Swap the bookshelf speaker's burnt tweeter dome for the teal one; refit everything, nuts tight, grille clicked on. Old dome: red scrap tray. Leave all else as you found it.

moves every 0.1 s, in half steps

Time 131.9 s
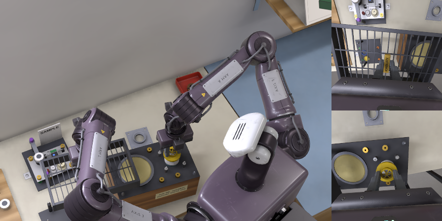C555 R526908484500600500594500535032e586815522 L459898459500600500594500534014e470807387

hold
R504508499
R506518498
R504524499
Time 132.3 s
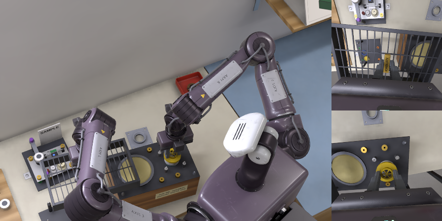C555 R526911483500600500594500535032e585816523 L459897459500600500594500534014e470807387

R503526500
R504524499
R504518499
hold
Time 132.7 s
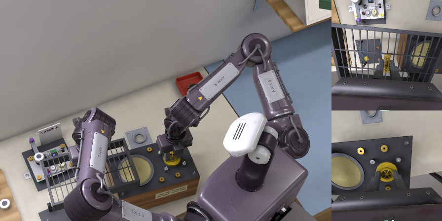C555 R527915484500600500594500535032e583819523 L459898459500600500594500534014e470807387

hold
R503500500
hold
R503500500500502500508
hold
